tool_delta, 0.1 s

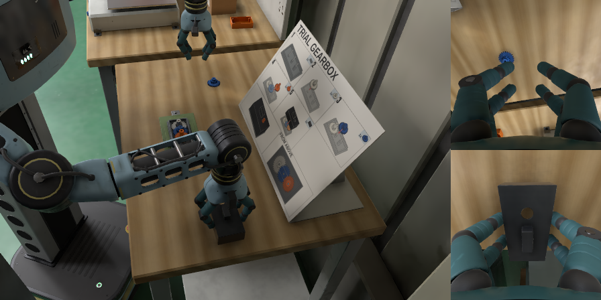R 24 726 487, 0 100 -1, 96 0 26, 52, tips 19 -32 130, 19 36 131, -19 36 131, -19 -32 131. L -59 647 993, 0 100 0, -100 0 0, 30, tips 19 23 131, 19 -23 131, -19 -22 131, -19 23 131. Base. Camera 1589, 3 73 68, 100 -4 0

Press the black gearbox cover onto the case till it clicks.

R512499459500500477485t500533488i500449476m500449476r500548475 L500500500t500500500i500500500m500500500r500499500 B500500500
